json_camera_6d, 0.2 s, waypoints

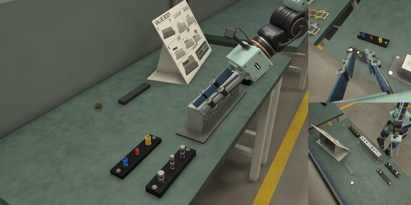R 125 3 739, -70 69 18, -14 -39 91, 30. Base. Camera 1410, -5 -86 -51
{"arm": {"position": [0.125, 0.003, 0.739], "rotation": [-0.701, -0.610, -0.369, -0.144, -0.386, 0.911], "gripper": 0.030}, "base": [0.000, 0.000, 0.000]}

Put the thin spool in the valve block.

{"arm": {"position": [0.116, 0.020, 0.740], "rotation": [-0.707, -0.611, -0.356, -0.093, -0.419, 0.903], "gripper": 0.030}, "base": [0.000, 0.000, 0.000]}
